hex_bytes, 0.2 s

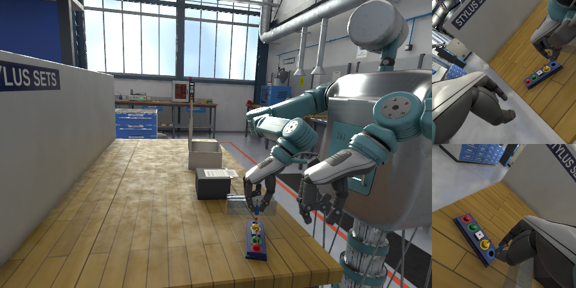R 123 301 619, 0 100 -1, -99 0 -12, 1, tips 15 35 124, 16 57 125, 6 45 63. L 206 227 437, 0 100 0, 100 0 3, 15, tips 15 -26 124, 15 -68 125, 6 -44 74. Base. Camera 365, 1 21 98, 100 -5 0

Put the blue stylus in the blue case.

7FA7F98D2800800800FFF800800800800800800800800800800800800800800800D9E800800800800800800800800800800800800
